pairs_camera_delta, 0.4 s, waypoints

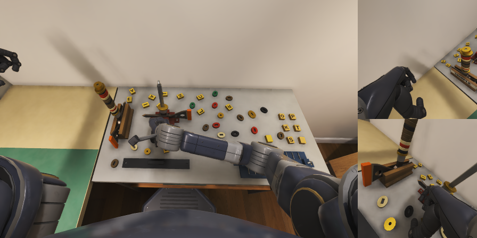R -105 71 660, -17 54 83, -28 -83 48, 31, tips 16 15 108, 16 79 109, 6 44 74, -10 41 65, -22 39 59. L -490 -119 449, 8 51 86, -19 85 -49, 26, tips 16 -19 106, 17 -75 108, 6 -43 75, -10 -40 66, -22 -39 60. Base. Head 1 60. Camera 1414, 0 -50 -87

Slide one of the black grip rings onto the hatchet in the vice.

R: position x=-2 y=+6 z=+13 rotation rx=+0.4 ry=+0.1 rz=-0.2 grip=+1 thumb thumb_x=+0 thumb_y=-1 thumb_z=+1 index index_x=+0 index_y=+1 index_z=+0 middle middle_x=+0 middle_y=+0 middle_z=-1 ring ring_x=+0 ring_y=+0 ring_z=+0 little little_x=+0 little_y=+0 little_z=+1 | L: position x=+0 y=+0 z=-1 grip=+1 thumb thumb_x=+0 thumb_y=+0 thumb_z=+0 index index_x=+0 index_y=+0 index_z=+0 middle middle_x=+0 middle_y=+0 middle_z=+0 ring ring_x=+0 ring_y=+0 ring_z=+0 little little_x=+0 little_y=+0 little_z=+0 | base forward=+0 left=+0 turn_left=+0.0
